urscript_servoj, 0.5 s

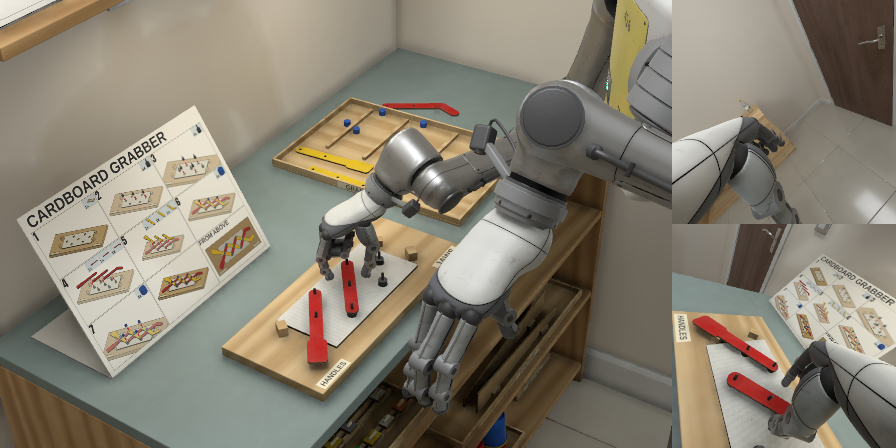R joints 5 26 -42 111 0 -67 46, 505 -151 57, -2 5 -100, 99 12 -1, 27, tips 14 21 135, 16 81 136, 6 47 79, -11 44 71. L joints 120 137 -102 137 -108 91 -111, 325 507 480, 0 -1 -100, -64 -76 1, 104, tips 9 10 133, 25 -112 135, 6 -113 135, -11 -113 131. Torso joints 913. Base. Camera 345 1254 1159, 10 -81 -58, -99 -10 -4
servoj([0.0853, 0.4553, -0.7372, 1.9388, -0.0082, -1.1659, 0.7954]) # right
rq_move(188) # right
set_thumb([0.014, 0.021, 0.135]) # right
set_index([0.016, 0.081, 0.136]) # right
set_middle([0.006, 0.047, 0.079]) # right
set_ring([-0.011, 0.044, 0.071]) # right
servoj([2.0868, 2.3879, -1.7749, 2.3878, -1.8786, 1.5967, -1.9405]) # left
rq_move(0) # left
set_thumb([0.009, 0.010, 0.133]) # left
set_index([0.025, -0.112, 0.135]) # left
set_middle([0.006, -0.113, 0.135]) # left
set_ring([-0.011, -0.113, 0.131]) # left
set_torso([0.913])
set_base([0.000, 0.000, 0.0000])

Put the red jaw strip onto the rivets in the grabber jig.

servoj([0.0637, 0.5297, -0.6699, 2.0854, 0.0334, -1.2822, 0.8255]) # right
set_index([0.016, 0.081, 0.135]) # right
set_middle([0.006, 0.047, 0.081]) # right
servoj([2.0868, 2.3889, -1.7745, 2.3904, -1.8789, 1.5974, -1.9391]) # left
set_base([0.000, 0.000, -0.0003])
